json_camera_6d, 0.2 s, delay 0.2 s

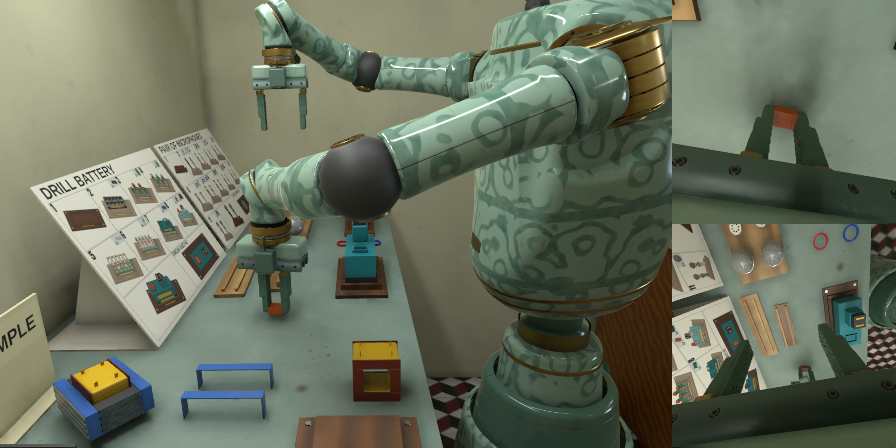R -113 -215 1038, 4 96 29, 100 -2 -5, 73. L -104 141 843, 3 95 30, 98 3 -21, 23. Base. Camera 1198, -3 -96 -29
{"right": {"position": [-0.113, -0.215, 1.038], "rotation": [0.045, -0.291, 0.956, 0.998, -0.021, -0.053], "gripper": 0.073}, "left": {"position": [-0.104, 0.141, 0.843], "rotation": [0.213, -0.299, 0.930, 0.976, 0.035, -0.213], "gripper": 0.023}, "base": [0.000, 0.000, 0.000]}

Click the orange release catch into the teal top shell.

{"right": {"position": [-0.113, -0.215, 1.038], "rotation": [0.045, -0.292, 0.955, 0.998, -0.021, -0.053], "gripper": 0.073}, "left": {"position": [-0.099, 0.078, 0.829], "rotation": [0.173, -0.297, 0.939, 0.984, 0.022, -0.175], "gripper": 0.000}, "base": [0.000, 0.000, 0.000]}
